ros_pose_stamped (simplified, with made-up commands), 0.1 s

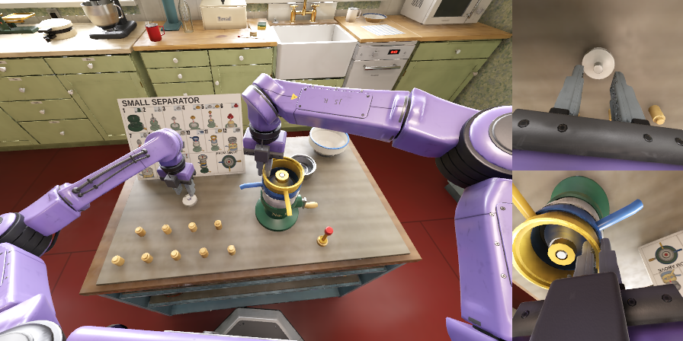R 486 3 224, 0 -2 -100, 15 99 -2, 10. L 503 267 77, 0 1 -100, -11 -99 -1, 36. Base. Camera 127 5 642, 65 4 -76, 6 -100 0
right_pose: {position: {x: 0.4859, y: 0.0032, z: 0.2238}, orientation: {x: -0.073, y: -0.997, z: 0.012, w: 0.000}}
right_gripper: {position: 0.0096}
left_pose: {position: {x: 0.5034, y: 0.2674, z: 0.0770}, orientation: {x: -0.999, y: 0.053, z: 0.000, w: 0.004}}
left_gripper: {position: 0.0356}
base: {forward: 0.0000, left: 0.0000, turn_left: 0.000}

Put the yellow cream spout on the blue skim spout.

right_pose: {position: {x: 0.4851, y: 0.0033, z: 0.2227}, orientation: {x: -0.073, y: -0.997, z: 0.013, w: 0.000}}
right_gripper: {position: 0.0216}
left_pose: {position: {x: 0.5032, y: 0.2672, z: 0.0770}, orientation: {x: -0.999, y: 0.053, z: 0.000, w: 0.004}}
base: {forward: -0.0001, left: 0.0000, turn_left: 0.000}
